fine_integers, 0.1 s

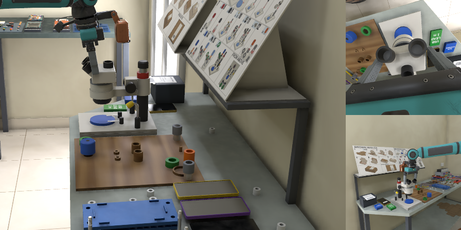R 618 249 207, 15 -6 -99, 32 95 -1, 107. Camera 51 -1216 637, 47 81 -35, 87 -49 4
61799,24895,20727,4846,29420,-494,10664

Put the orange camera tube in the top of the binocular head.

62850,23684,22567,5725,28686,404,10364
